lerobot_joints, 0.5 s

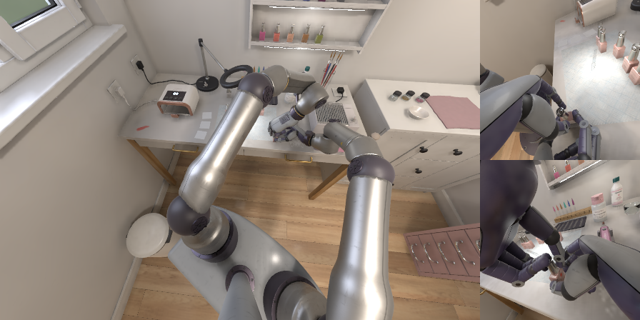R joints -19 79 51 61 45 -41, 562 215 32, -48 69 -54, 82 58 0, 27, tips 16 30 137, 24 74 138, 5 73 137, -11 28 71. L joints -5 58 61 141 -89 -15, 556 217 64, 22 2 -98, 78 -60 16, 6, tips 16 -31 136, 24 -70 138, 6 -36 98, -11 -30 88. Camera 24 41 678, 41 31 -86, 61 -79 0
{"right_j1.pos": -18.8, "right_j2.pos": 78.8, "right_j3.pos": 51.0, "right_j4.pos": 61.3, "right_j5.pos": 45.1, "right_j6.pos": -40.9, "right_grip.pos": 25, "right_thumb_x.pos": 16.4, "right_thumb_y.pos": 30.4, "right_thumb_z.pos": 136.6, "right_index_x.pos": 24.5, "right_index_y.pos": 73.6, "right_index_z.pos": 137.9, "right_middle_x.pos": 5.5, "right_middle_y.pos": 73.3, "right_middle_z.pos": 137.4, "right_ring_x.pos": -11.0, "right_ring_y.pos": 27.6, "right_ring_z.pos": 70.7, "left_j1.pos": -5.1, "left_j2.pos": 57.5, "left_j3.pos": 61.4, "left_j4.pos": 141.1, "left_j5.pos": -88.6, "left_j6.pos": -15.0, "left_grip.pos": 5, "left_thumb_x.pos": 16.4, "left_thumb_y.pos": -30.9, "left_thumb_z.pos": 136.5, "left_index_x.pos": 24.1, "left_index_y.pos": -69.9, "left_index_z.pos": 138.4, "left_middle_x.pos": 5.5, "left_middle_y.pos": -36.1, "left_middle_z.pos": 98.3, "left_ring_x.pos": -10.9, "left_ring_y.pos": -30.4, "left_ring_z.pos": 88.2}

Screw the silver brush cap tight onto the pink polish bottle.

{"right_j1.pos": -18.8, "right_j2.pos": 78.8, "right_j3.pos": 50.9, "right_j4.pos": 61.3, "right_j5.pos": 45.1, "right_j6.pos": -40.8, "right_grip.pos": 11, "right_thumb_x.pos": 17.2, "right_thumb_y.pos": 40.8, "right_thumb_z.pos": 133.7, "right_index_x.pos": 24.5, "right_index_y.pos": 68.5, "right_index_z.pos": 136.8, "right_middle_x.pos": 5.5, "right_middle_y.pos": 68.2, "right_middle_z.pos": 135.4, "right_ring_x.pos": -11.0, "right_ring_y.pos": 28.0, "right_ring_z.pos": 71.1, "left_j1.pos": -4.6, "left_j2.pos": 58.2, "left_j3.pos": 59.5, "left_j4.pos": 142.8, "left_j5.pos": -89.9, "left_j6.pos": -12.6, "left_grip.pos": 0, "left_thumb_x.pos": 16.6, "left_thumb_y.pos": -39.9, "left_thumb_z.pos": 136.3, "left_index_x.pos": 23.7, "left_index_y.pos": -65.6, "left_index_z.pos": 137.7, "left_middle_x.pos": 5.5, "left_middle_y.pos": -36.5, "left_middle_z.pos": 97.7, "left_ring_x.pos": -10.8, "left_ring_y.pos": -30.5, "left_ring_z.pos": 87.7}
